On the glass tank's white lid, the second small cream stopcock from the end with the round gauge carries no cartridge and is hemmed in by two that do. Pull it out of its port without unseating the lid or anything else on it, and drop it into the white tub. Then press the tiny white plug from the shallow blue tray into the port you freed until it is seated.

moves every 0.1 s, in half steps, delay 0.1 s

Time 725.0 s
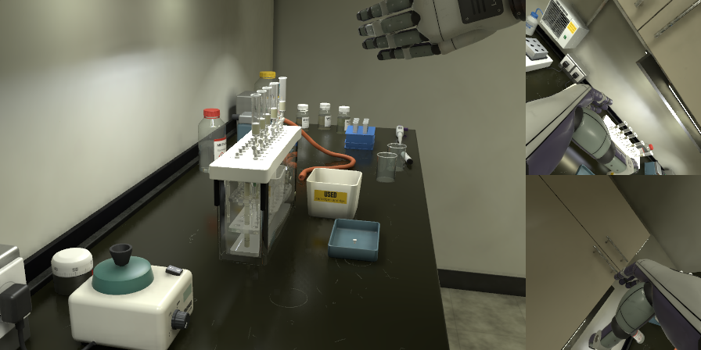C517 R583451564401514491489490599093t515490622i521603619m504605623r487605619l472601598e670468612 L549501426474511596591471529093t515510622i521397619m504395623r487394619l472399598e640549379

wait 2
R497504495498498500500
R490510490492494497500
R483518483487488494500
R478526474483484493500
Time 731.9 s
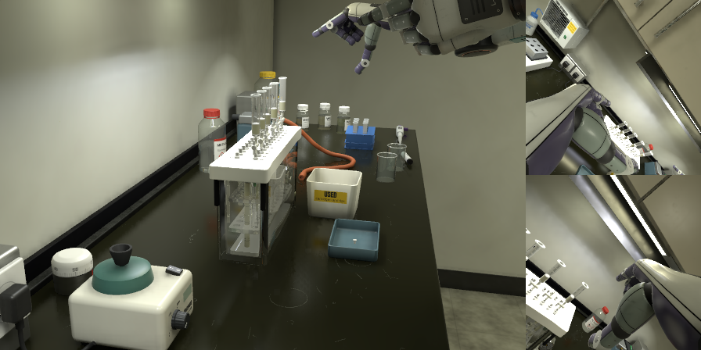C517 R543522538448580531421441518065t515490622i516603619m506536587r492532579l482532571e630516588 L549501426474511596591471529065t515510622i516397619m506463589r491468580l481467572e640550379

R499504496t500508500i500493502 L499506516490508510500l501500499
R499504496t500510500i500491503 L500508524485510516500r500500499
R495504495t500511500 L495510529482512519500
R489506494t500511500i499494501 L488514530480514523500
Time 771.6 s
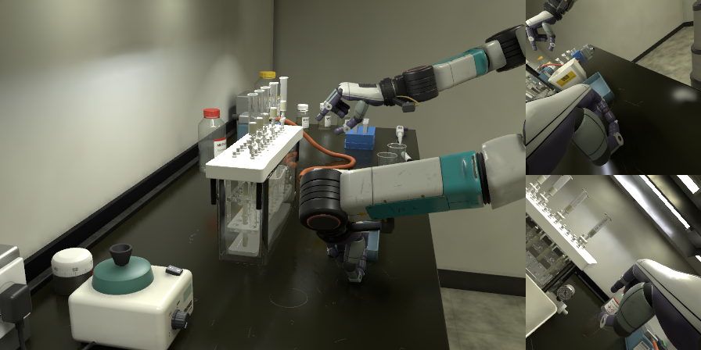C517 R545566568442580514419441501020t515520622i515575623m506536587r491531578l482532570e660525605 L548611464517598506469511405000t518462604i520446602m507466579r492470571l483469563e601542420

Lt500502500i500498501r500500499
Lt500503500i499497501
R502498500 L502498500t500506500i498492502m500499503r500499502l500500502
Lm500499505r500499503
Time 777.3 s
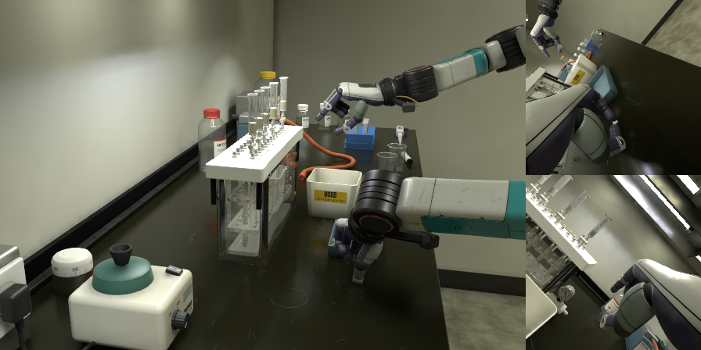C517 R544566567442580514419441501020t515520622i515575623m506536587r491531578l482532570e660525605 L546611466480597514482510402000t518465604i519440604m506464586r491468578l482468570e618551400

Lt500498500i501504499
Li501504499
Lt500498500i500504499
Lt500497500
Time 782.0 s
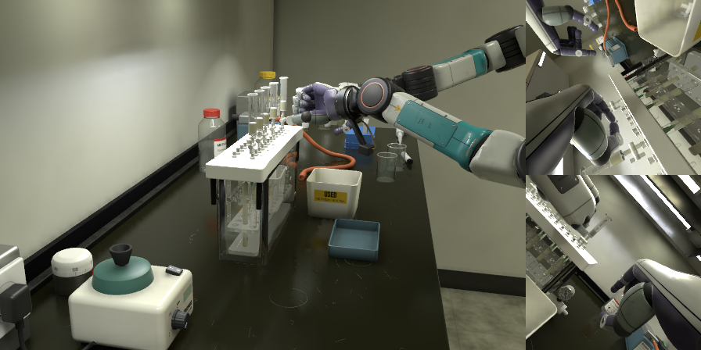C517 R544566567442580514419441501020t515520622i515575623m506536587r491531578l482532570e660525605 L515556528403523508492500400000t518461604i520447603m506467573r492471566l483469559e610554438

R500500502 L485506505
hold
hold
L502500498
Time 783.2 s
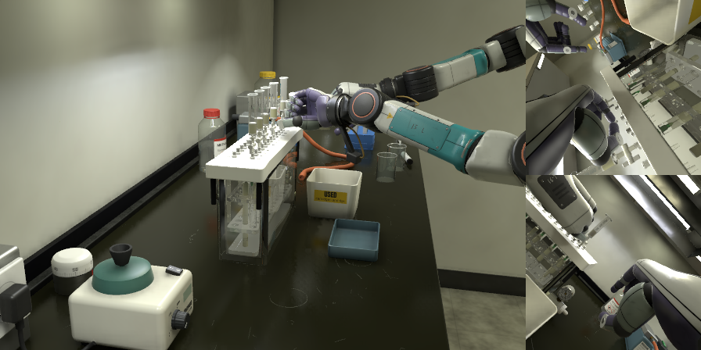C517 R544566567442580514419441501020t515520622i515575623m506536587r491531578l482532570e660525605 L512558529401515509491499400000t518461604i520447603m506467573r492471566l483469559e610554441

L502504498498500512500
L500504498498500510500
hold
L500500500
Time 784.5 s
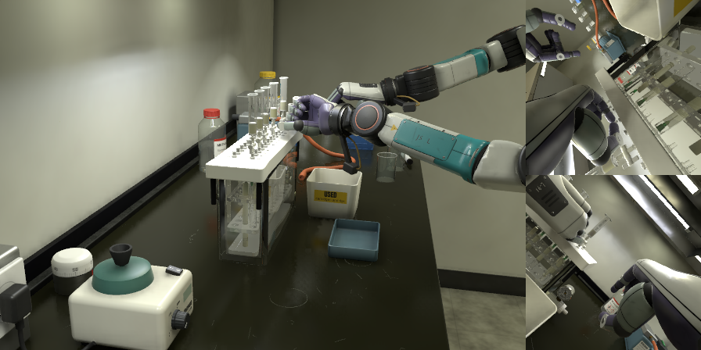C517 R545565567442580515419441501020t515520622i515575623m506536587r491531578l482532570e660525605 L512559529400504509491497400000t518461604i520447603m506467573r492471566l483469559e613557443

L498498498
L500498498
L500500498
hold
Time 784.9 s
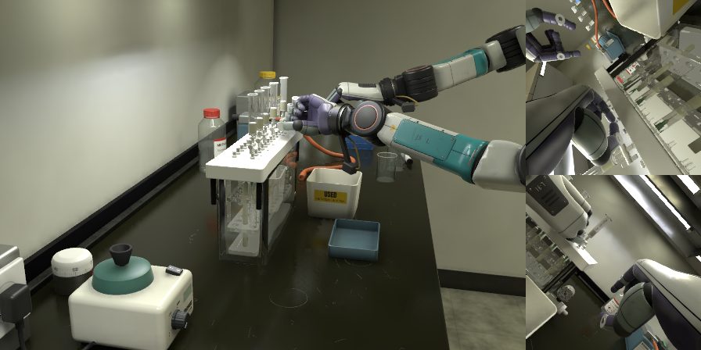C517 R544566567442580514419441501020t515520622i515575623m506536587r491531578l482532570e660525605 L511559529400504508491497400000t518461604i520447603m506467573r492471566l483469559e613557442

L500502500
hold
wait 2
L504500501
L506500503
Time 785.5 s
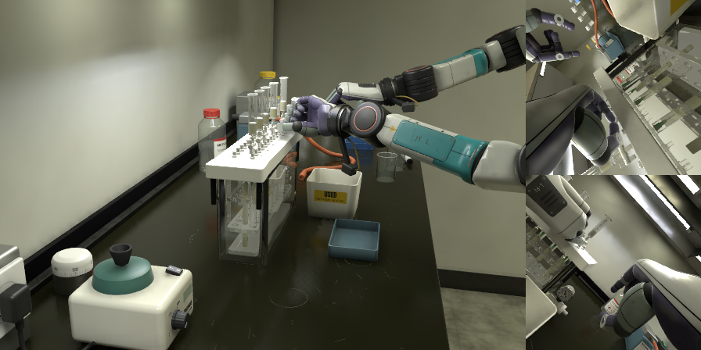C517 R544566567442580514419441501020t515520622i515575623m506536587r491531578l482532570e660525605 L511559529400504508491497400000t518461604i520447603m506467573r492471566l483469559e613557443

hold
hold
hold
hold
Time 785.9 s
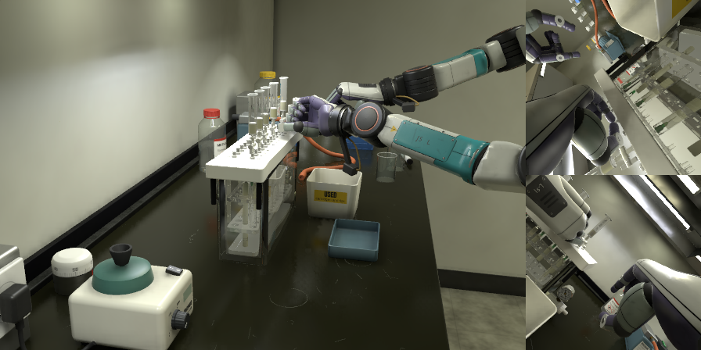C517 R544566567442580514419441501020t515520622i515575623m506536587r491531578l482532570e660525605 L512559529400504509491496400000t518461604i520447603m506467573r492471566l483469559e614557443

hold
L500500498
hold
L503498496t500496498m500500501
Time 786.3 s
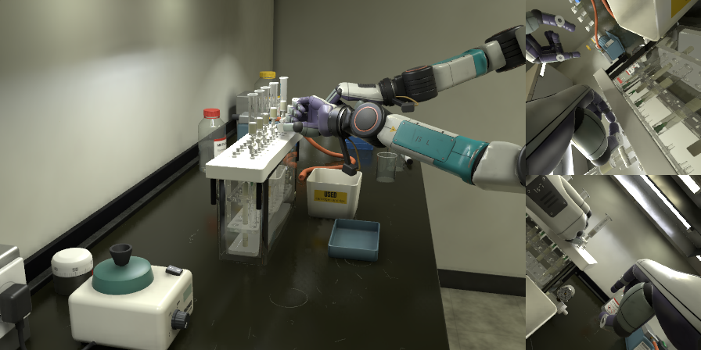C517 R544566567442580514419441501020t515520622i515575623m506536587r491531578l482532570e660525605 L512559529400504508491496400000t518461604i520447603m506467573r492471566l483469559e614557443

R500500500e496492501 Lr500499499
R500500502e497490504 L500500502l500500502
Re500498502 Lm500500501
hold
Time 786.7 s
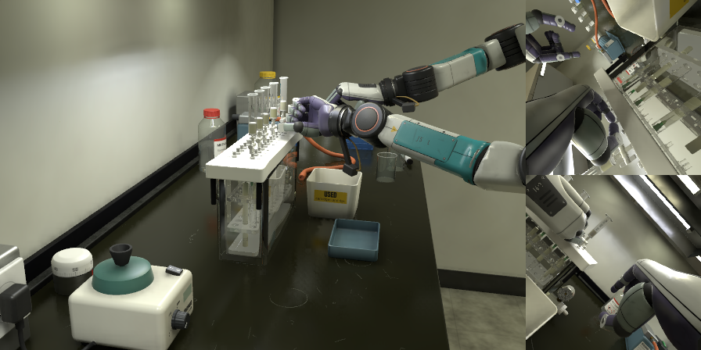C517 R544566567442580515419441501020t515520622i515575623m506536587r491531578l482532570e660524605 L512559529400504509491497400000t517461604i520447603m507467573r492470567l483469559e614557442

L500498500
hold
hold
hold
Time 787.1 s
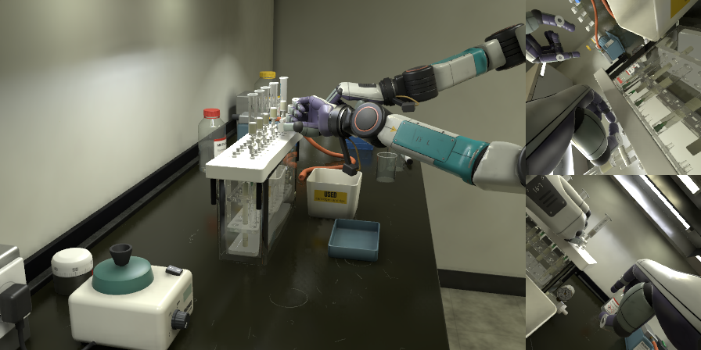C517 R544566567442580514419441501020t515520622i515575623m506536587r491531578l482532570e660524605 L512559529400504509491496400000t517461604i520447603m507467574r492470567l483469560e613557443

hold
hold
L502500500
L502502500
hold
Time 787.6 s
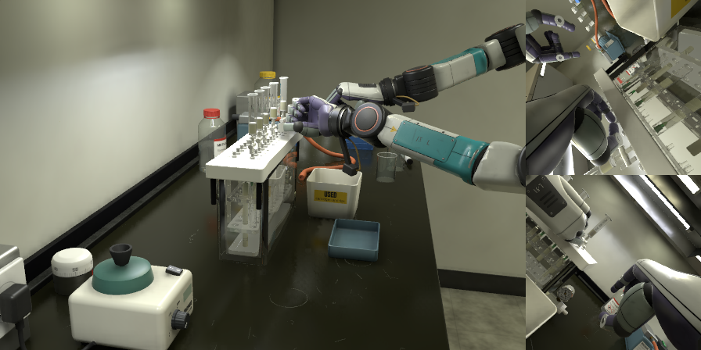C517 R544566567442580514419441501020t515520622i515575623m506536587r491531578l482532570e660524605 L512559529400504509491497400000t517461604i520447603m507467574r492470567l483469560e613557443

L500502498
L502502498
hold
L502500500t501497498i501503498r499500500l501500501
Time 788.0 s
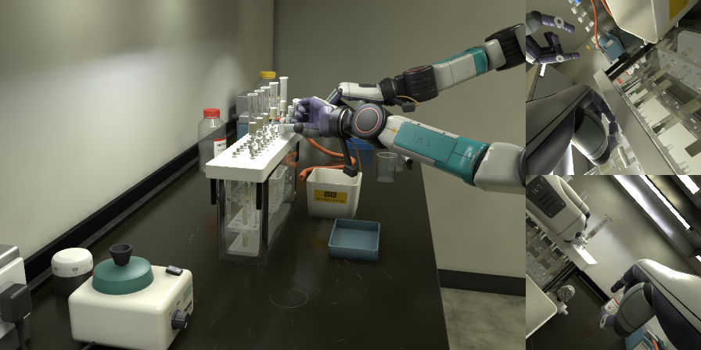C517 R544566567442580514419441501020t515520622i515575623m506536587r491531578l482532570e660524605 L512560529400504509491496400000t517460603i520448602m507467574r492470567l483469560e614557443

Lt501497499r499500499
Lm500500499l501500500
L500502498t500497498i500503498r500500498
Lt500496498
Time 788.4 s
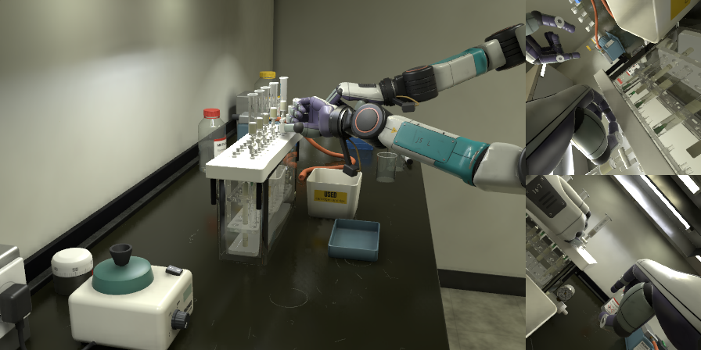C517 R545566567442580515419441501020t515520622i515575623m506536587r491531578l482532570e660524605 L512560529400504509491497400000t518459603i521449602m507467574r492470567l483469559e614557443

L500500500r500500498
L500500498t500498499i500501499m500500501r500500499l501500501
Lt501498499m500499503r500500501l501500503
L500498498m500499504r499500502
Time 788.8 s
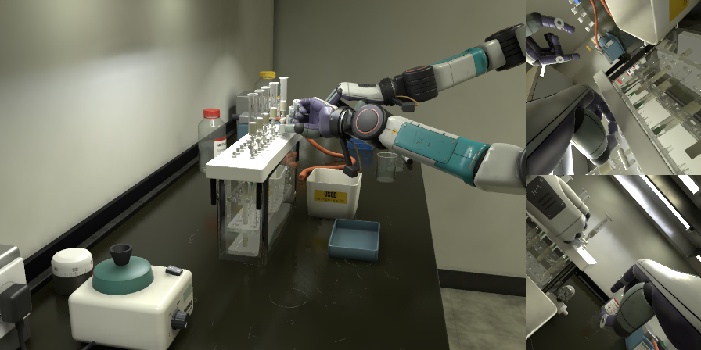C517 R544566567442580514419441501020t515520622i515575623m506536587r491531578l482532570e660524605 L512560529400504509491496400000t517459603i520448602m507467574r492470566l483469559e614558443

Li501503498l501500503
L509494496i501502499
L524486492m500500501r500500501l501500502
L537482489502498500500i500502499m500500501
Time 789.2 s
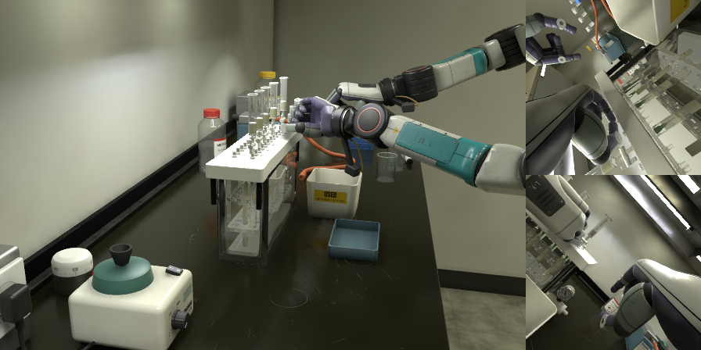C517 R544566567442580514419441501020t515520622i515575623m506536587r491531578l482532570e660524605 L514559529400504508491496400000t517459603i521448602m507466577r492470569l483469562e614558442

L542482483505496497500
L533486486510492490500r500500499e543528510
L518490491515484483500i500503498m500500499r500500498l501499500e546526539
L511494498518480479500t500497498m500500498r500500497l501499499e545522555
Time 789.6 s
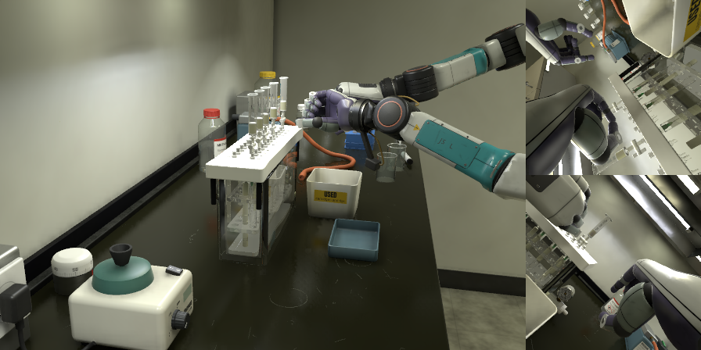C517 R544565567442580514419441501020t515520622i515575623m506536587r491531578l482532570e660524605 L521556525401510504496503400000t517459603i520448602m507467578r492470570l483469563e621563441

L511494498518480479500m500501497r500500496l501500498e539516554
L509494496520480479500t500498499i500501499m500500499r499500498l501500500e532508547
L507494493520480479500m500500501r499500500l501500501e523504541
L509494494519480477500t500499499l500500502e518502536
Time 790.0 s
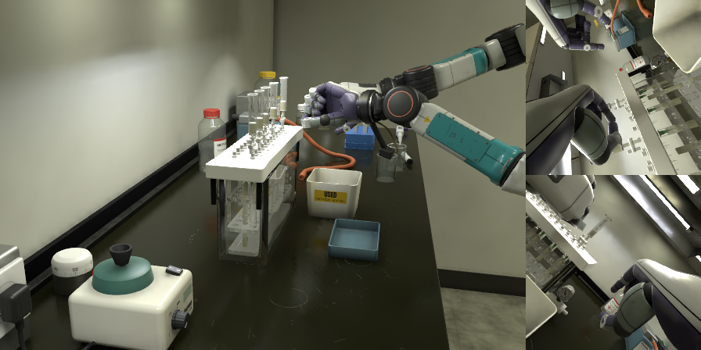C517 R544565567442580514419441501020t515520622i515575623m506536587r491531578l482532570e660524605 L523556524404526492513517402000t517459603i520448602m507467576r492470568l483469561e629566451

L509494496519480477500t501499499m500500502r500500501l501500502e514498533
L507492495520480479500e511496530
L509492494520478479500l501499502e507496526
R502498498 L512492492520480477500e502494523
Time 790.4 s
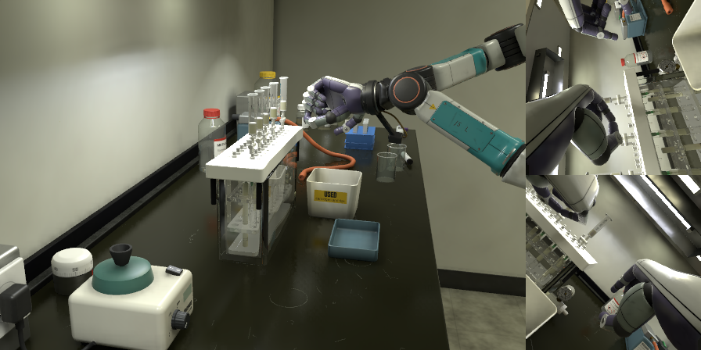C517 R544566567442580514419441501020t515520622i515575623m506536587r491531578l482532570e660524605 L525555522412544483531527409000t518460603i520448602m507467578r492470570l483469562e633566458

L507494493520480477500e498492520
R500500502 L505496497518480479500e493490517
L505494495518480479500e489488514
R502498500 L507494493520480477500e488488512
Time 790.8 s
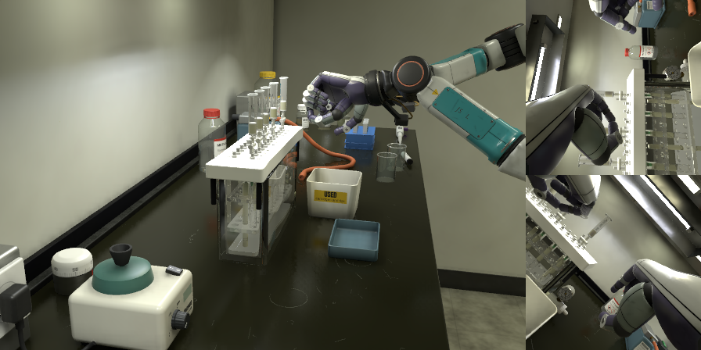C517 R544566567442580514419441501020t515520622i515575623m506536587r491531578l482532570e660524605 L527555521424561478550533420000t518460603i520448602m507467578r492470570l483469563e632565463

L507492493520480477500t500498499e486490512
L507494493518480479500e484488509
L508494491518480479500e485488505
L507494493520480477500e483486505
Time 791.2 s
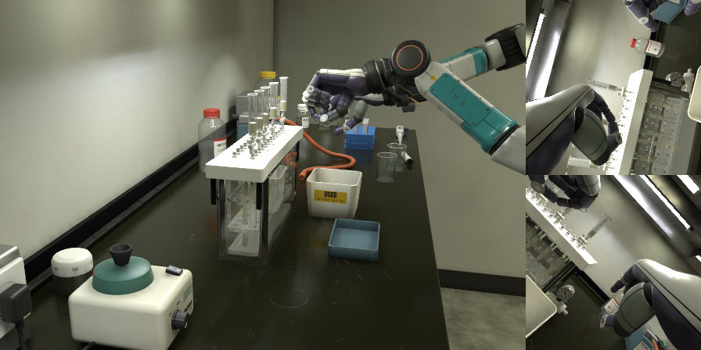C517 R544565567442580514419441501020t515520622i515575623m506536587r491531578l482532570e660524605 L529554520439576478567535434000t517460603i520448602m507467578r492470570l483469563e629562465

L507496495520480477500e481486505
L507496495518480479500e479486504
L507498497519482477500e479486502
L507496497520482477500e479484502
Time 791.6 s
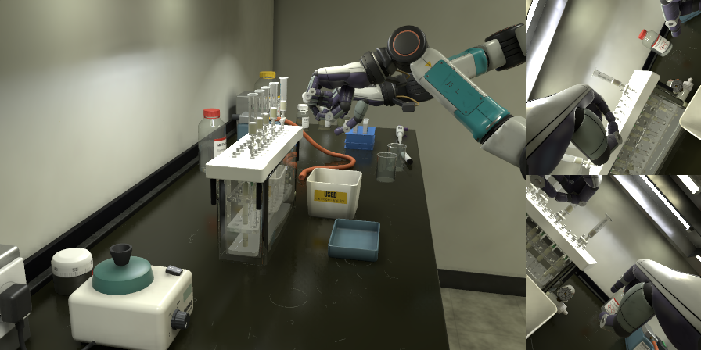C517 R544566567442580514419441501020t515520622i515575623m506536587r491531578l482532570e660524605 L531554519456588483581531451000t517460603i520448602m507467578r492470570l483469563e625559466

L509496498520480479500e479484502
L508496499518482481500e480486498
L506498501516484481500e478486496
L506498499513486482500e479486494
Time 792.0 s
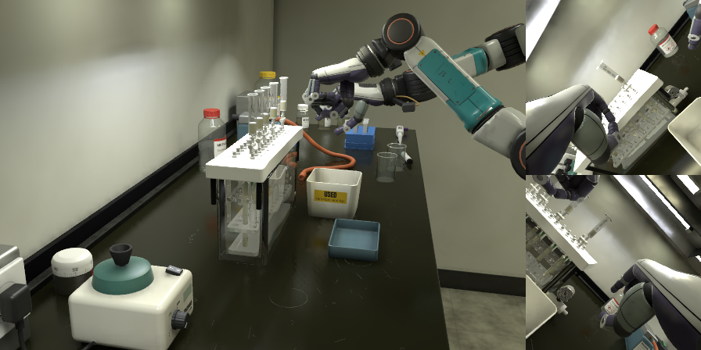C517 R545566567442580514419441501020t515520622i515575623m506536587r491531578l482532570e660524605 L533554519474596492592522469000t517460603i520448602m507467578r492470570l483469563e619555466

L506498499513488486500e481488490
L504498499512488488500e483490491
L504500499510490488500
L506498499508492491500e490494498
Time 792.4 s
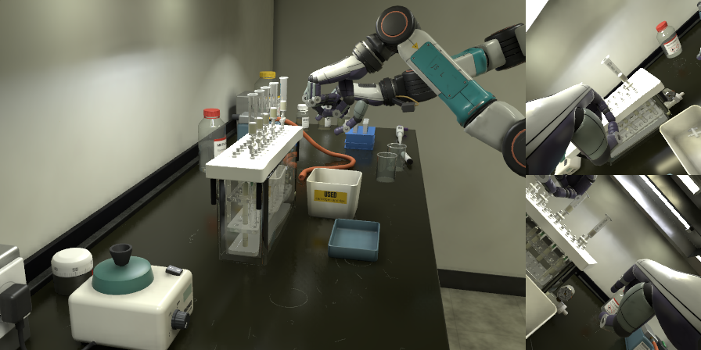C517 R544566567442580514419441501020t515520622i515575623m506536587r491531578l482532570e660524605 L534554519484599499596516478000t517460603i520448602m507467578r492470570l483469563e616553464

L506496501505494493500e489494492
L502498498503496494500
L498500498502498498500
hold
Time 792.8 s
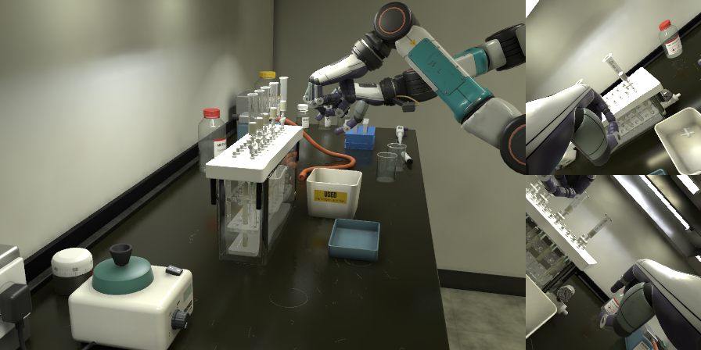C517 R544566567442580514419441501020t515520622i515575623m506536587r491531578l482532570e660524605 L535554519489599502598511483000t517460603i520448602m507467578r492470570l483469563e615552464

L500498498
L500500498
Lt502499501i500497502m500499503
L502500500t525486501i496473513m499491522r499498510l501500503
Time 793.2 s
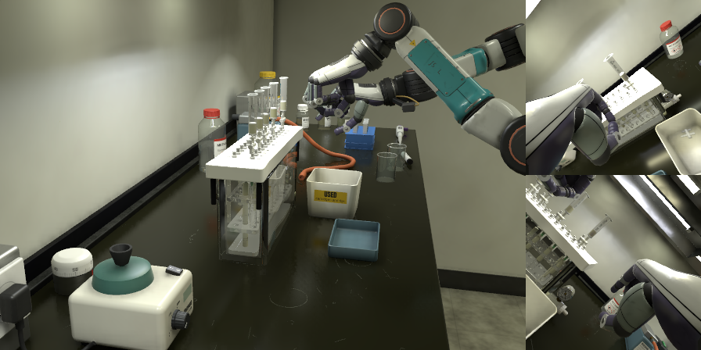C517 R544566567442580514419441501020t515520622i515575623m506536587r491531578l482532570e660524605 L535554519488599502598512483000t517460603i520448602m507467578r492470570l483469563e615552464

Lt540471495i497440509m496444545r496475538l496491523
Lt540458483i506423490m496405529r489423543l486463538
Lt520454473i507445483m499398494r492399514l477424522
Lt498461472i508475485m502436475r495417485l482422494
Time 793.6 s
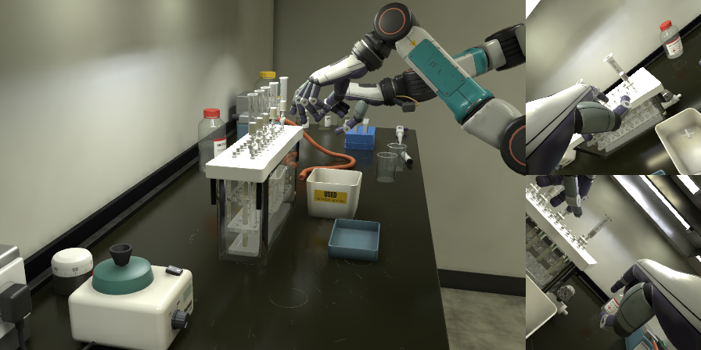C517 R544566567442580514419441501020t515520622i515575623m506536587r491531578l482532570e660524605 L535554519488599502598512483026t563427596i520378608m502395623r485422618l476447596e615552464

Lt496479481i504493494r500463481l487450481
L500498500t495492494i503500500m500498498r501492493l497482486
Lt498505508i503507506m499527518r501513509l499499499
Lt491513515i503513511m499581518r503556520l504525516
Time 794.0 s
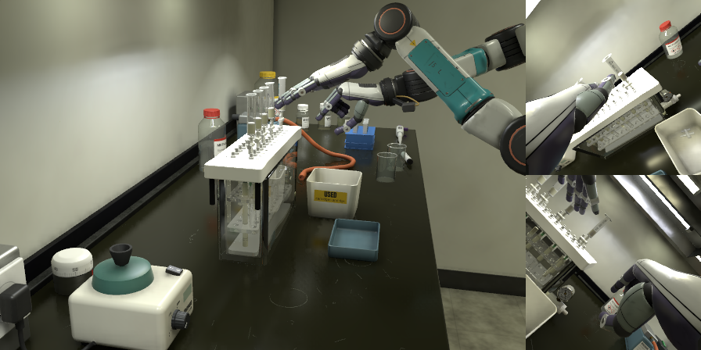C517 R544566567442580514419441501020t515520622i515575623m506536587r491531578l482532570e660524605 L535554519488599502598512483023t560398574i526365598m505356604r483365600l458382584e615552464

Lt482519517i503517513m500602486r507595495l513565514
Lt476518512i501518512m501582459r508589463l519578488
Lt481512508m501539460l517561465
Lt491505502r502517469l512526471
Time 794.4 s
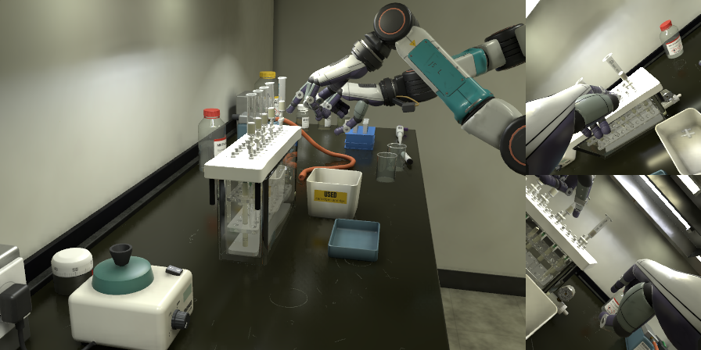C517 R545565567442580514419441501020t515520622i515575623m506536587r491531578l482532570e660524605 L536554519488599502598512483000t535420595i529388615m505467586r491470583l476464582e615552464

Lt499502500m500503491r500504487l505506487
L500500502t500501500m500502492r500502493l502501493
L497500504t500501500e493494495
L491500502r500500498l501500497e485490491
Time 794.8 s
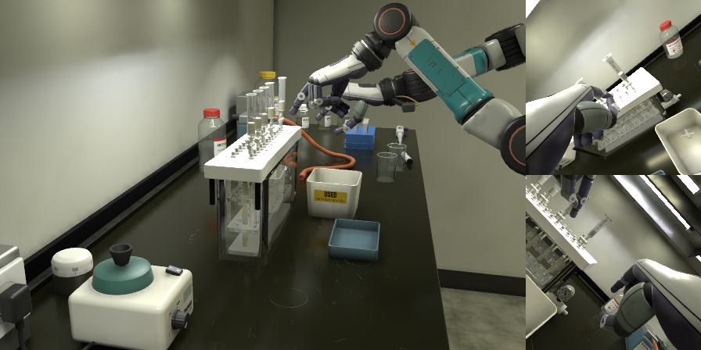C517 R544566567442580514419441501020t515520622i515575623m506536587r491531578l482532570e660524605 L535554519488599502598512483000t533421595i529390616m506471576r492474570l481471567e615552464

L483502503l501500498e481488490
L479504504500498500500e481484494
R500498498 L475506505e477480492
L470506507500498500500e472476487
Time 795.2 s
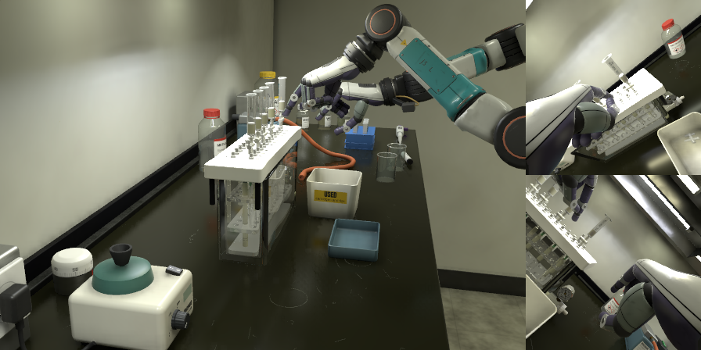C517 R544565567442580514419441501020t515520622i515575623m506536587r491531578l482532570e660524605 L531555520488599502598512484000t533422595i529390616m506471574r492474568l481471565e611550462

L470510507e472476487
L472512507e474476487
L477514506l501500500e480480488
L481514505e485486491
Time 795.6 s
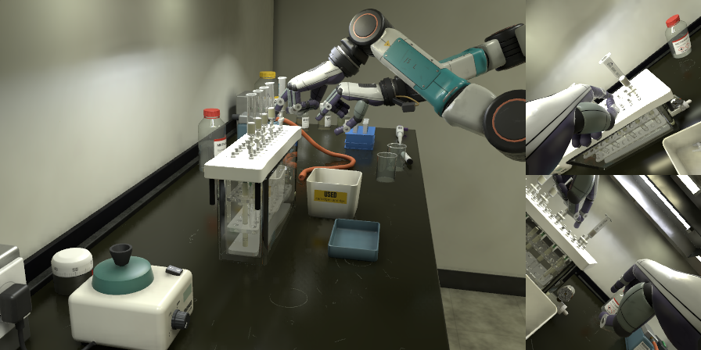C517 R544565567442580514419441501020t515520622i515575623m506536587r491531578l482532570e660524605 L524558522489599501598511484000t533422595i529390616m506471574r492474569l481471564e605544459

L487516504e491492492
L491516502e494494491
L498514502
L500514500
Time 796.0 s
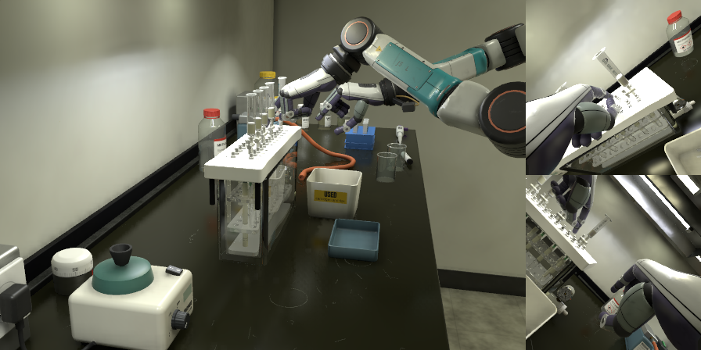C517 R544565567442580514419441501020t515520622i515575623m506536587r491531578l482532570e660524605 L522561523489599502598512484000t533422595i529390616m506471574r492474569l481471564e603542458

L500512498
R502498500 L502508498i500499499
hold
Li500502501
